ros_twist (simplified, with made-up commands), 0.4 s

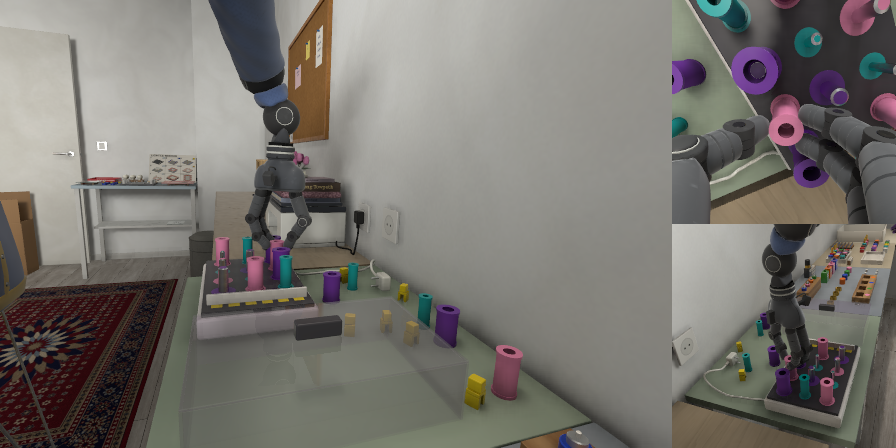R 686 22 114, -2 1 -100, -86 51 2, 24, tips 0 -25 176, 15 22 178, -15 22 178. Base. Camera 556 -750 301, 32 93 -18, 95 -32 4

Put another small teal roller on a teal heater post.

twist: {linear: {x: 0.072, y: -0.020, z: 0.089}, angular: {x: 0.00, y: 0.00, z: 0.00}}
gripper: {position: 0.034}
thumb: {thumb_x: 0.000, thumb_y: -0.010, thumb_z: 0.000}
index: {index_x: 0.000, index_y: 0.009, index_z: 0.000}
middle: {middle_x: 0.000, middle_y: 0.011, middle_z: 0.000}
cmd_vel: {linear: {x: 0.000, y: 0.000}, angular: {z: 0.000}}
